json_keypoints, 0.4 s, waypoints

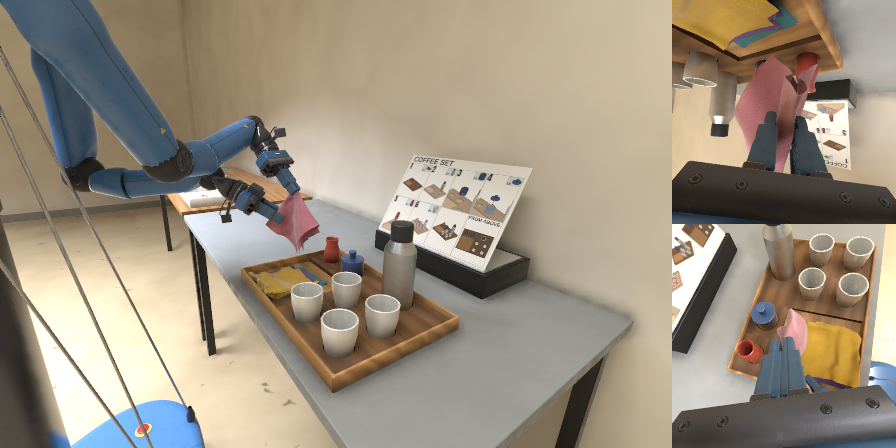R 552 -42 1058, 29 -63 -72, -91 -41 0, 2. L 521 -10 975, 71 -49 -50, 60 79 8, 19. Base. Camera 172 -850 1233, 52 80 -30, 84 -54 2
{"right": {"points": [517.4, 33.9, 1144.7, 561.8, -37.7, 1058.5, 541.7, -46.8, 1058.5]}, "left": {"points": [435.0, 48.7, 1035.0, 532.6, 5.3, 976.9, 508.9, -25.8, 973.5]}, "base": [0.0, 0.0, 0.000]}

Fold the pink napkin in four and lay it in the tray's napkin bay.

{"right": {"points": [517.5, 33.9, 1144.7, 561.3, -37.9, 1058.4, 542.3, -46.5, 1058.5]}, "left": {"points": [442.5, 43.5, 1029.8, 539.1, -1.0, 971.3, 517.2, -29.7, 968.2]}}
